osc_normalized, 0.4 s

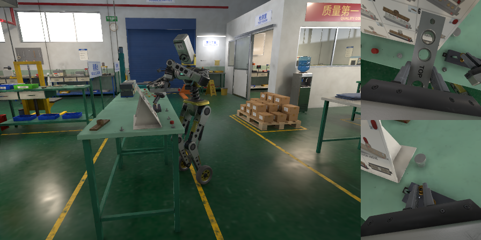R 439 5 81, 68 9 -73, 12 -99 0, 12. L 464 229 220, 23 -10 -97, -41 -91 0, 50. Base. Camera 1352 1662 424, -56 -78 -26, -81 59 -2

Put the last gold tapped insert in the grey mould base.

[-0.084, 0.051, -0.098, 0.000, -0.006, -0.017, 1.00, 0.000, 0.000, 0.000, 0.000, 0.000, 0.000, 0.31, 0.000, 0.000, 0.000]
